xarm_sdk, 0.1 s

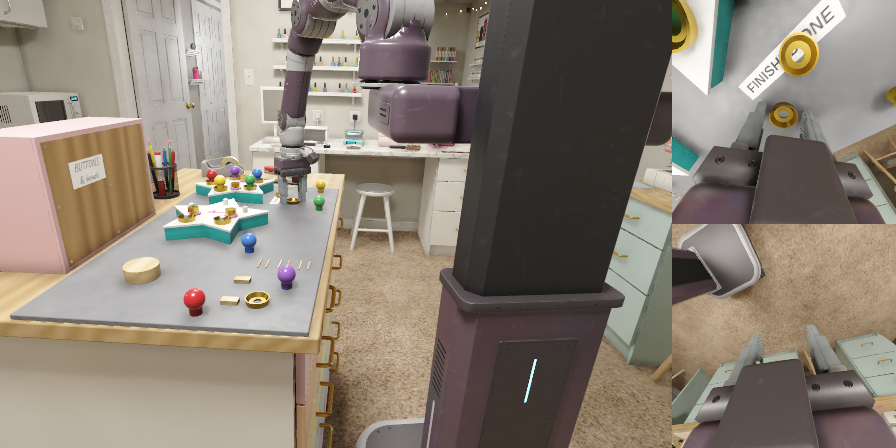R 349 -258 178, 0 0 -100, 98 -22 0, 63. L 453 365 23, 0 0 -100, 49 -87 0, 50. Base. Camera -646 351 348, 93 -10 -35, -10 -100 2
right.set_servo_cartesian([349.3, -257.6, 177.9, -179.9, 0.1, 77.3])
right.set_gripper_position(572)
left.set_servo_cartesian([453.2, 364.9, 22.8, -179.9, 0.0, 29.2])
left.set_gripper_position(452)
base.move(0.0, 0.0, 0.0)

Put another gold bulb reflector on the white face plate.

right.set_servo_cartesian([348.9, -257.9, 177.9, -179.9, 0.2, 77.3])
left.set_servo_cartesian([453.1, 364.2, 22.9, -179.9, 0.1, 29.2])
left.set_gripper_position(289)
